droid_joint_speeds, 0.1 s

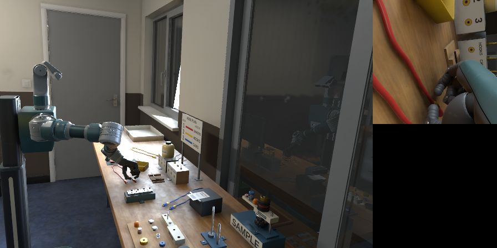R joints 93 33 -124 118 31 -85 76, 510 -131 5, 14 -56 -82, 97 26 -1, 6, tips 18 32 106, 18 62 108, 6 43 74, -10 40 66, -21 39 59. Torso joints 632. Base. Camera 192 -1568 653, 39 90 -20, 92 -39 5

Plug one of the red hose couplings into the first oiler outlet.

[-0.03, -0.03, 0.00, -0.02, -0.01, -0.01, 0.02, 0.93, 0.000, 0.000, 0.000, 0.000, 0.000, 0.000, 0.000, 0.000, 0.000, 0.000, 0.000, 0.000, 0.000, 0.000, 0.000, 0.000, 0.000, 0.000, 0.00]
